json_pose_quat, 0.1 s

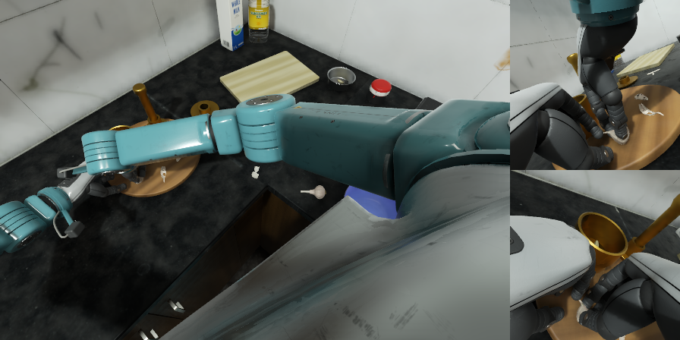R 554 1 36, -3 17 -98, 85 -51 -11, 1, tips 15 38 123, 23 54 125, 4 55 125. L 561 34 41, 8 -52 -85, -68 60 -43, 6, tips 15 -31 124, 15 -61 125, 6 -44 75. Base. Head -37 57. Camera 106 -42 583, 43 -32 -84, -60 -80 0
{"right": {"position": [0.554, 0.001, 0.036], "rotation": [0.082, -0.867, -0.490, -0.030], "gripper": 0.001, "thumb": [0.015, 0.038, 0.123], "index": [0.023, 0.054, 0.125], "middle": [0.004, 0.055, 0.125]}, "left": {"position": [0.561, 0.034, 0.041], "rotation": [0.060, 0.363, -0.892, 0.264], "gripper": 0.006, "thumb": [0.015, -0.031, 0.124], "index": [0.015, -0.061, 0.125], "middle": [0.006, -0.044, 0.075]}, "base": [0.000, 0.000, 0.000], "head": [-0.642, 0.999]}

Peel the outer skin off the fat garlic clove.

{"right": {"position": [0.554, 0.002, 0.031], "rotation": [0.082, -0.868, -0.488, -0.029], "gripper": 0.000, "thumb": [0.020, 0.061, 0.114], "index": [0.020, 0.040, 0.119], "middle": [0.004, 0.048, 0.121]}, "left": {"position": [0.561, 0.033, 0.040], "rotation": [0.061, 0.363, -0.891, 0.264], "index": [0.015, -0.062, 0.125], "middle": [0.006, -0.043, 0.074]}, "head": [-0.644, 0.999]}
